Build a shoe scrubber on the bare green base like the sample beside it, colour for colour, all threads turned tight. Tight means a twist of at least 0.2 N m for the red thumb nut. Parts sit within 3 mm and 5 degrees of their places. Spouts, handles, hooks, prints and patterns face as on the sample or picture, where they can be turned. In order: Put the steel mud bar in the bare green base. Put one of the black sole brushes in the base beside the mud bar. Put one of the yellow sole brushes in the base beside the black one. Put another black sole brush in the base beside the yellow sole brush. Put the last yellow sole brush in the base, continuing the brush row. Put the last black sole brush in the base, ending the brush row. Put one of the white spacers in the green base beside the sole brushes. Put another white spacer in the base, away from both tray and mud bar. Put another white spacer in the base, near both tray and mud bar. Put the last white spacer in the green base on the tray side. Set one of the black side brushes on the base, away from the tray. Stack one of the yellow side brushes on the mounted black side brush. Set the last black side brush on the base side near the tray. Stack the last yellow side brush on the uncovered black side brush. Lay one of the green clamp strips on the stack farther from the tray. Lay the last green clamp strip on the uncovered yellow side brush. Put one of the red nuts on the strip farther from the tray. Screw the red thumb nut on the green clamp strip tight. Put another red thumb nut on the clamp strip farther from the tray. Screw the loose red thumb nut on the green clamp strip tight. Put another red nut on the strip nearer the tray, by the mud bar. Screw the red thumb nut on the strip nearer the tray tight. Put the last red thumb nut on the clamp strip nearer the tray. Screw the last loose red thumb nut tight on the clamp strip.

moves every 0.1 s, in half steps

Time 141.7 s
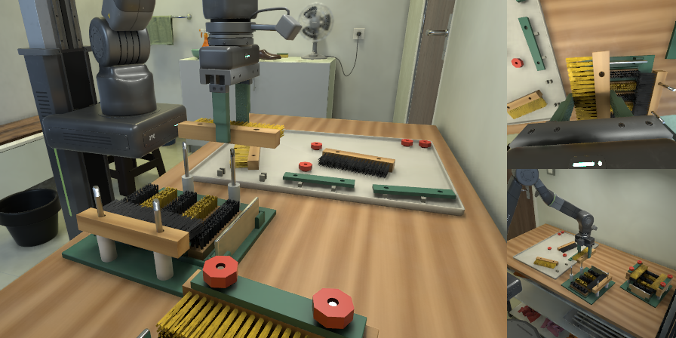C523 R486537380499600499465499406063e452419443

R431498423
R431498423498502499500
R430498424498504499500
R433496426
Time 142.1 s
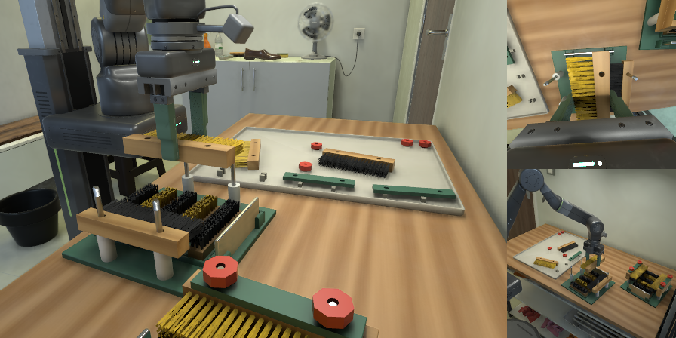C523 R471537362500600499463499407063e446422432

R441500434499502502500
R451504445499502502500
R465508466
R482510482498502499500
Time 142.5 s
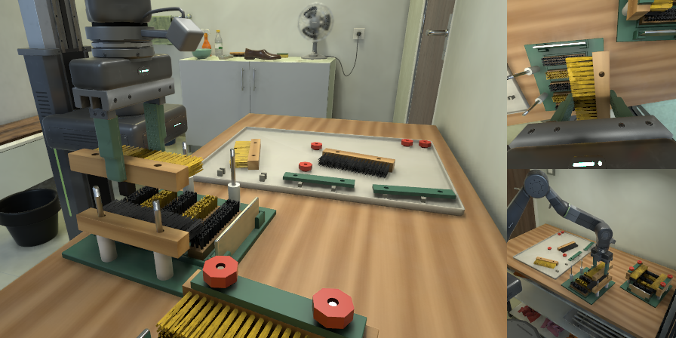C523 R460538350499600499462499408063e442426424

R494506495
hold
hold
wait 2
R500498504
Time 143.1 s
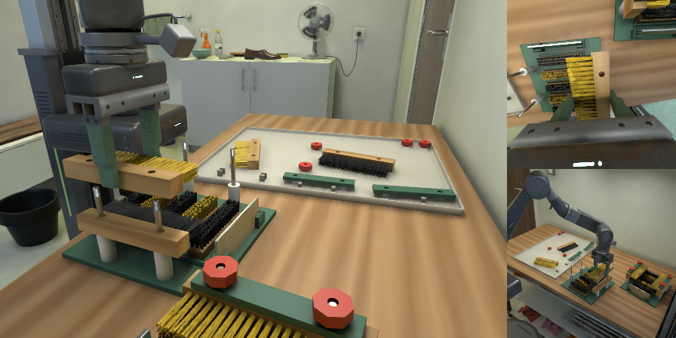C523 R459539349499600499461498408063e442427423

R499498506
hold
hold
hold
R499506502
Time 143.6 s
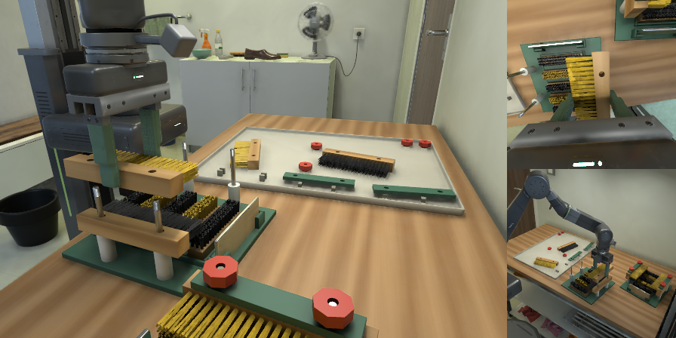C523 R459539349499600499461498408063e441427424

R500514500
R499516502
R499512502
R499510502
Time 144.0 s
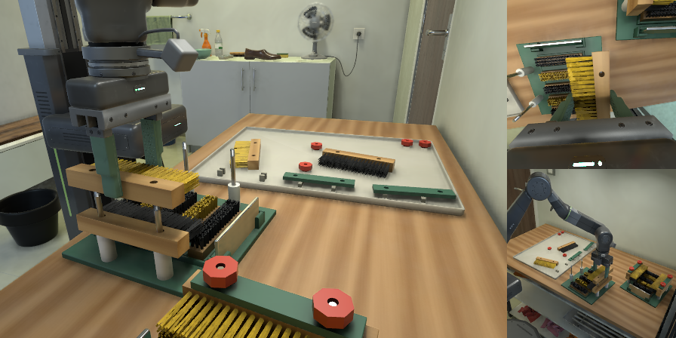C523 R460543349499600499461498408063e442428422

R501512503
R500512504
R498512504
R498510504
